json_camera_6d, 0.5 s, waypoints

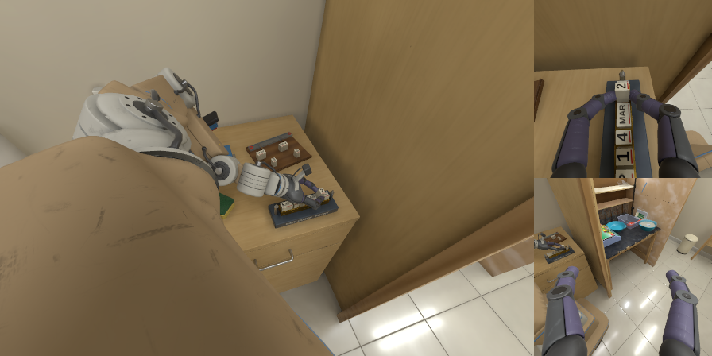R 375 316 -77, 39 -33 86, 90 34 -28, 126, tips 0 -74 146, 0 74 147. L 152 49 632, 78 19 60, 29 74 -61, 15, tips 0 16 146, 0 -16 146. Base. Head 58 50. Camera 590, 0 -64 -76
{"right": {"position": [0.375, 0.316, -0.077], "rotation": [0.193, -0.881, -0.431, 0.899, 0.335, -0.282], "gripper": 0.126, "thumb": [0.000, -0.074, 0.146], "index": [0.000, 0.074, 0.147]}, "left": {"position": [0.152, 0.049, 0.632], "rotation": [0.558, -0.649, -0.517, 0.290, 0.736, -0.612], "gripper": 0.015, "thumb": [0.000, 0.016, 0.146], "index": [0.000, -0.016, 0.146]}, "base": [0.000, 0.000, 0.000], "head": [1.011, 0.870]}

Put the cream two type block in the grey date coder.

{"right": {"position": [0.375, 0.316, -0.077], "rotation": [0.193, -0.881, -0.432, 0.899, 0.335, -0.282], "gripper": 0.126, "thumb": [0.000, -0.074, 0.146], "index": [0.000, 0.074, 0.147]}, "left": {"position": [0.149, 0.052, 0.634], "rotation": [0.388, -0.678, -0.624, 0.298, 0.733, -0.611], "gripper": 0.000, "thumb": [0.000, 0.007, 0.143], "index": [0.000, -0.005, 0.141]}, "base": [0.000, 0.000, -0.001], "head": [1.010, 0.869]}
